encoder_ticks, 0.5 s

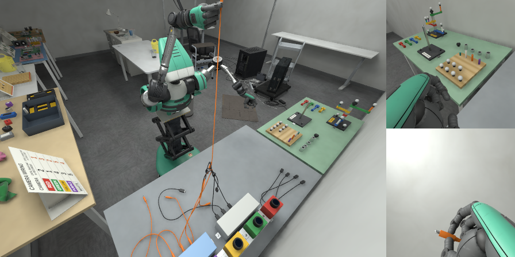R joints 134 7 -32 65 31 -73 127, 489 -27 1689, 56 77 30, 81 -59 0, 0, tips 19 35 107, 20 54 108, 7 45 62, -10 43 56, -22 42 51. L joints 60 117 -55 131 -121 55 -69, 441 470 990, 44 -20 -88, -42 -91 0, 14, tips 17 -27 107, 17 -68 108, 6 -43 74, -10 -40 66, -21 -39 59. Torso joints 213. Base. Camera 1018 -560 1748, -58 45 -68, 60 80 2
3573,2129,1682,2784,2404,1218,3489,0,19,35,107,20,54,108,7,45,62,-10,43,56,-22,42,51,2736,3374,1424,3535,673,2669,1263,14,17,-27,107,17,-68,108,6,-43,74,-10,-40,66,-21,-39,59,213,0,0,2048

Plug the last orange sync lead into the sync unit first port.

3593,2118,1686,2758,2410,1219,3481,0,22,49,99,22,41,99,7,45,62,-10,44,56,-22,42,51,2736,3374,1424,3535,673,2669,1263,13,17,-27,107,17,-68,108,6,-43,74,-10,-40,66,-21,-39,59,213,0,0,2048
